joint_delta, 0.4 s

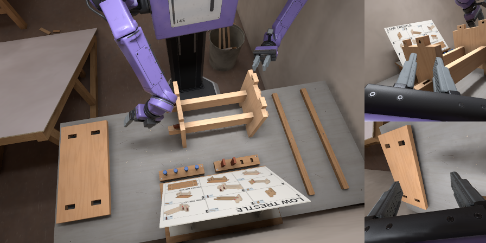R joints 140 5 13 110 -37 -69 72, 452 -302 228, -8 -56 -83, 3 83 -56, 88. L joints 84 105 26 131 64 -70 -16, 300 244 219, 76 -62 19, -51 -76 -41, 32. Torso joints 766. Base. Camera 819 -171 1031, -39 4 -92, 20 98 -4

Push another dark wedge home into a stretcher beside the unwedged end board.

R281399381323430459575500 L437535791491255622689500 B500500500
